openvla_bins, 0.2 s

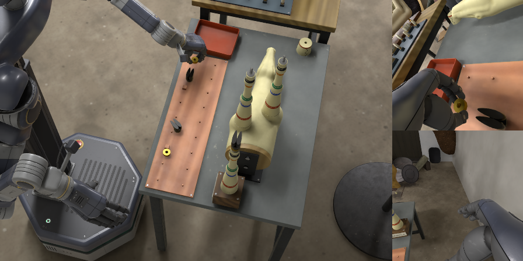R -220 173 1498, 33 10 94, 72 62 -32, 96, tips 15 -12 123, 21 106 124, 4 106 125, -13 107 122, -28 104 102. L -4 -266 2188, -1 47 88, -89 39 -22, 19, tips 15 -29 124, 24 -62 125, 6 -64 125, -10 -40 59, -21 -40 53. Base. Camera 1847, 1 -47 -88

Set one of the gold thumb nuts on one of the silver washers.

128 128 128 128 128 128 255 128 128 128 128 128 128 128 128 128 128 128 128 128 128 128 136 120 94 128 128 129 8 128 127 128 128 129 127 128 129 128 128 128 128 128 127 127 128 128 128
